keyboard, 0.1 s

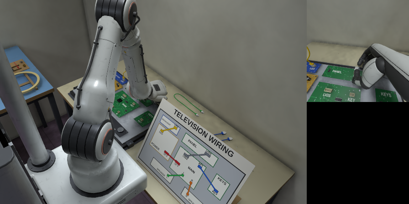R -26 920 1062, -29 85 44, 86 3 51, 8, tips 24 46 155, 25 88 157, 9 62 106, -14 57 94, -31 55 85. Base. Camera 967, 0 67 74, 100 0 0

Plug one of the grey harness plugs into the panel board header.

> d1 w1 k2 j3 z2
